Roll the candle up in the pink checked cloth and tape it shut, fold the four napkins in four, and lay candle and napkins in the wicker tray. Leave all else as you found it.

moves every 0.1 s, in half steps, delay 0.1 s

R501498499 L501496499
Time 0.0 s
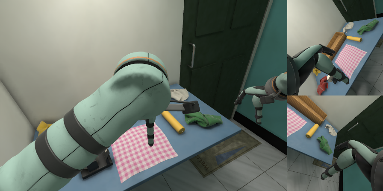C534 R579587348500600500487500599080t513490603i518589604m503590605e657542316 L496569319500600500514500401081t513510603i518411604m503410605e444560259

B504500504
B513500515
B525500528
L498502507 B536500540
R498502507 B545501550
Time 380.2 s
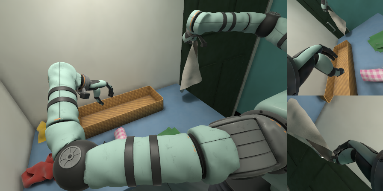C534 R560554451565539565424531557000t514541602i517550604m503544604e622535416 L453587379510598514443517419039t513487604i518435605m503434605e464565292

hold
hold
R504498496501494501500 L508494503499500499500t500496500i500504500m500504500
R506498492500488503500 L514492509497500497500i500502500m500501500
R510496487500482503500 L521492516497500497500t501490499i500506500m500503500
R512496486500478503500 L525490520497500494500t500498500i500502500m500503500
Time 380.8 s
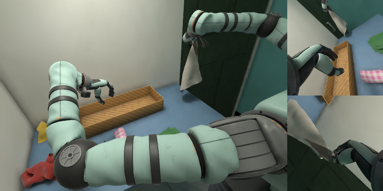C534 R560554450562539568421530554000t514541602i517550604m503544604e624536417 L454586380511599513443517419035t513484604i517437605m503437605e464565293

R510496485500476503500 L529488522496498493500t500494499i500504499
R510496482500474503500 L528488523496498493500t499502501i501500500m500501500
R512498483499472501500i500495499 L528490523494500491500i500499500
R510498485499472501500t500506497i500494498m500498499 L531490523494500491500
R510498485499474504500t500504498 L531490523496500493500t500501500
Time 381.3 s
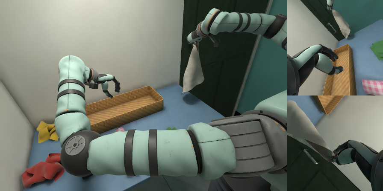C534 R562554447542540581410529533000t514540602i517550604m504544604e634539420 L461584386518598508445517418029t513481604i518440605m503439605e464566300

R512496483499474504500i500495498 L529490522496500493500m500501500
R512496483499474501500 L529490522496500493500
R510496485499474501500 L529492522496500493500
R510498485500472503500i499496499 L529492522496498493500
R510498485499472504500 L529492522494498491500
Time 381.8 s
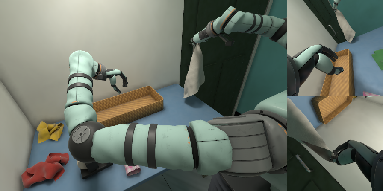C534 R563554443519542589404527508000t514540602i518549604m503543604e645543422 L469583393525597504446517417030t513482604i518439605m503440605e464566307

R510498485497472503500 L529494522494500491500
R510496485499474501500 L532494522496500493500
R510496485500474503500t500505498 L531496520496500493500
R510498485500472503500 L531494520496500490500
R509498486499472501500 L531496520496500490500
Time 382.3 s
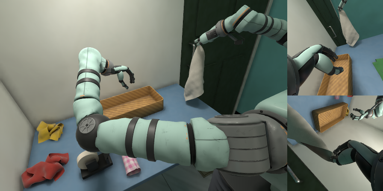C534 R564554439494543590405524482000t514540602i517549604m503543604e655549422 L477582399533595499448517416030t513482604i518439605m503440605e465567314

R509496486499472501500 L531496520496500493500
R509496486499472501500 L532496519496498493500
R509498486499474501500t500506497i500495498 L532498519494500491500
R509498486499474501500t500505498 L531498517494500491500
R509498486499472501500i500496499 L531498517497500491500
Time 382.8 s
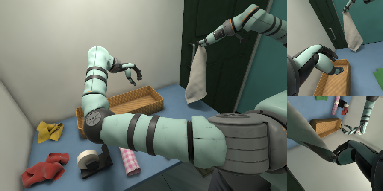C534 R565554435470543585413523457000t514540602i517549604m503543604e664553421 L485582405541591494450517415030t513482604i518439605m503440605e467568321

R509496486499472501500 L531498517497500491500
R507496487499472501500 L532498519494500491500
R507498487499472501500 L531498520494498491500
R507498487497474500500 L532500519496500490500
R507498487497474500500 L531500517496500490500
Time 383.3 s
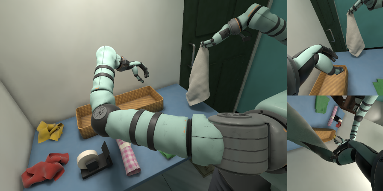C534 R566554431447544573427521435000t514540602i518549605m503543604e670558420 L494582411548587490451517414030t513482604i518439605m503440605e470570327

R506498489499472501500 L529500516494500491500
R506496489499472501500 L531500517494500491500
R506496489499472501500 L531502517496500490500
R504498487499472501500 L532502516497500491500
R504498487499472499500 L532502516496500493500
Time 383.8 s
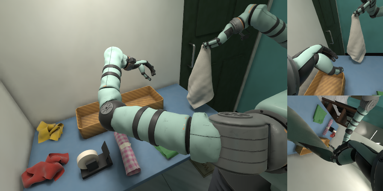C534 R567554427430545556447519418000t514540602i518549605m503543604e671562419 L502583416556581485452517414030t513482604i518439605m503440605e473572334

R506498489499472499500 L531502517494500491500
R506498489500472500500 L531502517496500490500
R503496489500474500500 L532502516496500490500
R503496489499474499500 L534504515496498490500
R504498490499474499500 L531504515496498490500e521518524
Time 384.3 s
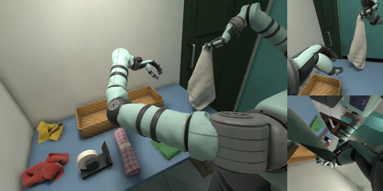C534 R568554424418545535471518406000t514540602i518549605m503543604e668566420 L511584421563575481454517413030t513482604i518439605m503440605e477574340

R503498492499476501500 L529504513494500491500e522518526
R503498492500480500500 L524502510496500493500
R502498493500486500500 L517502506499500496500
L508498500
R501496496500498500500
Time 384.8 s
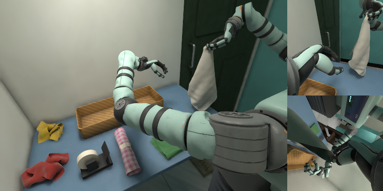C534 R568554422413546517490517402000t514540602i518549605m503543604e664568421 L518585425568570479455517412030t513482604i518439605m503440605e481577344

hold
hold
L501498499
hold
hold
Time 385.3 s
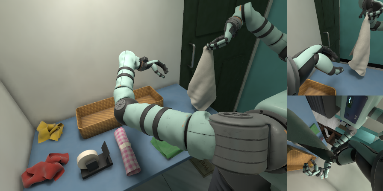C534 R568554422412546516491517402000t514540602i518549605m503543604e664568421 L519585425568570479455517412030t513482604i518439605m503440605e481577344

hold
hold
hold
hold
hold
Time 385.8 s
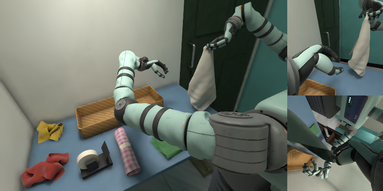C534 R568554422412546516491517402000t514540602i518549605m503543604e664568421 L519585425568570479455517412030t513482604i518439605m503440605e481577344

R500498497
R499498496 L499496496
hold
L500498497
hold
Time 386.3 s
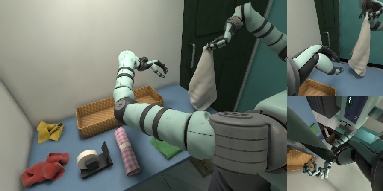C534 R568554421413546516491517402000t514540602i518549605m503543604e664568422 L518585425568570479455517412030t513482604i518439605m503440605e480577344

hold
hold
hold
hold
hold
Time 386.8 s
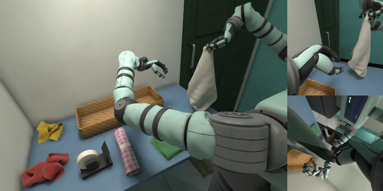C534 R568554421412546516491517402000t514540602i518549605m503543604e664568422 L518586425568570479455517412030t513482604i518439605m503440605e481577344

hold
hold
hold
hold
hold
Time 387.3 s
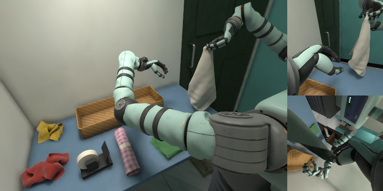C534 R568554421412546516491517402000t514540602i518549605m503543604e664568422 L518586425568570479455517412030t513482604i518439605m503440605e481577344

hold
hold
hold
hold
hold
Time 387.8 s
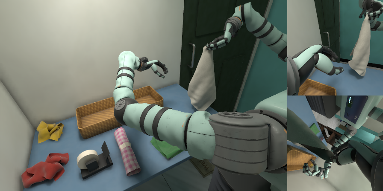C534 R568554421412546516491517402000t514540602i518549605m503543604e664568422 L518586425568570479455517412030t513482604i518439605m503440605e481577344

hold
hold
hold
hold
hold
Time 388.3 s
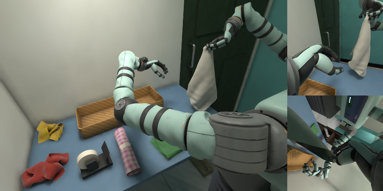C534 R568554421412546516491517402000t514540602i518549605m503543604e664568422 L518586425568570479455517412030t513482604i518439605m503440605e481577344

hold
hold
hold
hold
hold
